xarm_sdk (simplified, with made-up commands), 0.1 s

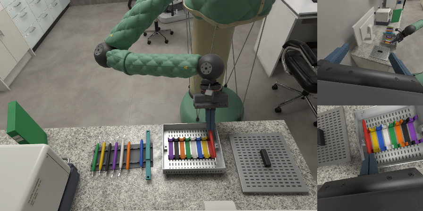R 600 -397 55, 53 -17 -83, -30 -95 0, 0. L 809 67 444, 10 -92 -37, -95 2 -31, 110. Base. Camera 955 -644 643, -65 13 -75, 28 96 -8
right.set_servo_cartesian([600.5, -396.5, 55.3, 179.9, -34.0, -17.3])
right.set_gripper_position(4)
left.set_servo_cartesian([809.4, 67.2, 444.1, -140.1, -61.1, -127.4])
left.set_gripper_position(850)
base.move(0.0, 0.0, 0.0)

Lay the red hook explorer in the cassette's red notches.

right.set_servo_cartesian([600.4, -397.3, 39.6, 179.9, -34.0, -17.3])
right.set_gripper_position(0)
left.set_servo_cartesian([809.2, 67.1, 444.3, -140.1, -61.1, -127.4])
base.move(0.0, -0.1, 0.0)
